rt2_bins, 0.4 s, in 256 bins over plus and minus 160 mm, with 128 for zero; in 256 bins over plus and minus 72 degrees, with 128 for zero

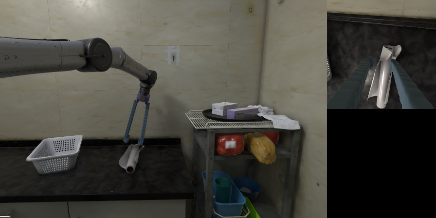R 424 -862 103, 16 18 -97, -67 -71 -24, 60. Camera -461 -223 489, 69 -71 -17, -72 -69 -1

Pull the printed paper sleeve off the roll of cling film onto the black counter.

0 131 125 123 131 125 128 175
